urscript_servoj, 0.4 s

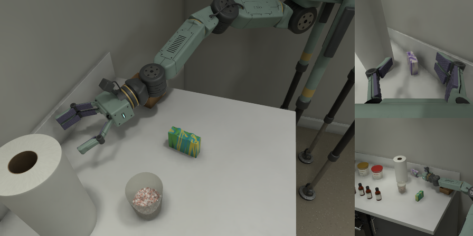R joints -37 104 -119 47 -152 19 96, 728 785 92, 53 84 -15, 85 -53 0, 99. Torso joints 592. Camera 367 1075 548, 22 -66 -72, -95 -30 -2
servoj([-0.6464, 1.8203, -2.0794, 0.8122, -2.6553, 0.3312, 1.6772])
rq_move(45)
set_torso([0.592])

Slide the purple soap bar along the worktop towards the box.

servoj([-0.7069, 1.7739, -2.1060, 0.6845, -2.6138, 0.2753, 1.6358])
rq_move(158)
